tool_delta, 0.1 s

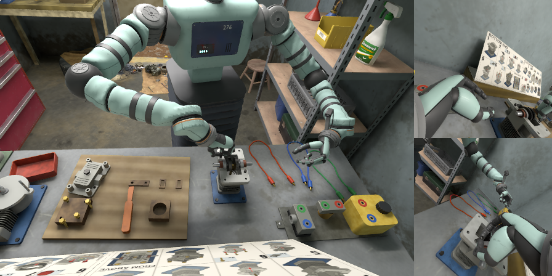R 79 544 446, 5 100 5, 99 -6 9, 0, tips 15 29 90, 16 45 92, 6 38 52. L 313 521 439, -96 26 -8, -9 0 100, 12, tips 13 -22 104, 13 -56 105, 5 -37 62. Base. Camera 678, 4 72 69, 100 -6 0

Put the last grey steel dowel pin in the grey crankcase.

R500501505499500500501t501506498i502494497m500500501 L500500500500500500501t500500500i500500500m500500500 B500500500
